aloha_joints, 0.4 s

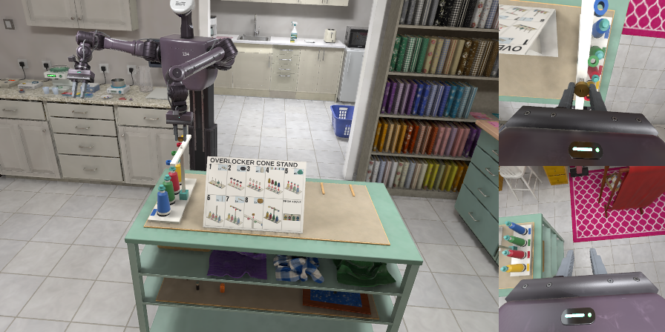R joints 112 65 -98 101 -67 -2 -68, 606 -298 1272, 56 14 -82, 26 -97 1, 30. L joints 114 26 -130 71 -69 29 -32, 599 236 1145, 0 0 -100, 26 -97 0, 27. Torso joints 901. Base. Camera 1942 1007 1808, -84 -28 -46, -33 94 4
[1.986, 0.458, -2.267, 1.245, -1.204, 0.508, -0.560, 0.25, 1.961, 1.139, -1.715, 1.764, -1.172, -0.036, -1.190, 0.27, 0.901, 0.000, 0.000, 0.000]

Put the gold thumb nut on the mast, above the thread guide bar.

[1.967, 0.460, -2.266, 1.244, -1.189, 0.494, -0.555, 0.19, 1.961, 1.139, -1.715, 1.764, -1.172, -0.036, -1.190, 0.27, 0.901, 0.000, 0.000, 0.000]
